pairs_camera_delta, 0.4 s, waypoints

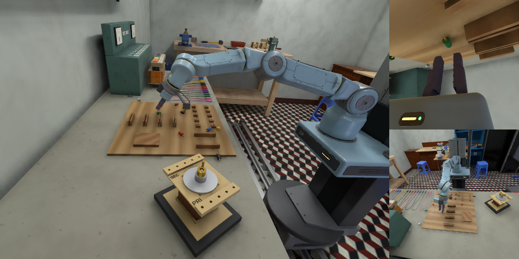R -146 -96 777, -57 66 49, -18 48 -86, 18. Base. Camera 377, 9 -86 -51

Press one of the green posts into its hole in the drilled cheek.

position x=-3 y=+17 z=+11 rotation rx=+0.6 ry=-0.6 rz=-0.5 | base forward=+0 left=+0 turn_left=+0.0
